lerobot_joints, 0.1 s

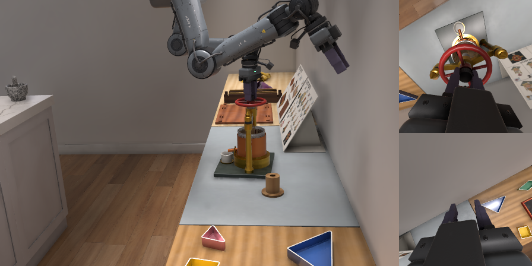R joints 8 5 13 114 15 -90 -10, 531 -404 515, 52 -17 -84, -31 -95 0, 43. L joints -20 -2 -13 113 -62 -98 -141, 254 94 314, 1 0 -100, 55 83 0, 28. Torso joints 769. Base. Camera 300 -1762 758, -14 94 -30, 99 13 -5
{"right_j1.pos": 7.9, "right_j2.pos": 4.9, "right_j3.pos": 13.1, "right_j4.pos": 114.0, "right_j5.pos": 15.0, "right_j6.pos": -90.0, "right_j7.pos": -9.5, "right_grip.pos": 45, "left_j1.pos": -20.4, "left_j2.pos": -2.5, "left_j3.pos": -12.8, "left_j4.pos": 113.4, "left_j5.pos": -62.1, "left_j6.pos": -97.6, "left_j7.pos": -140.6, "left_grip.pos": 30, "t1.pos": 768.6, "forward.pos": 0.0, "left.pos": 0.0, "turn_left.pos": 0.0}

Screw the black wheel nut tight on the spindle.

{"right_j1.pos": 7.8, "right_j2.pos": 4.8, "right_j3.pos": 13.2, "right_j4.pos": 114.0, "right_j5.pos": 15.0, "right_j6.pos": -90.0, "right_j7.pos": -9.6, "right_grip.pos": 45, "left_j1.pos": -20.3, "left_j2.pos": -2.8, "left_j3.pos": -12.6, "left_j4.pos": 113.2, "left_j5.pos": -62.9, "left_j6.pos": -98.0, "left_j7.pos": -142.4, "left_grip.pos": 44, "t1.pos": 768.6, "forward.pos": -0.2, "left.pos": -0.1, "turn_left.pos": 0.0}
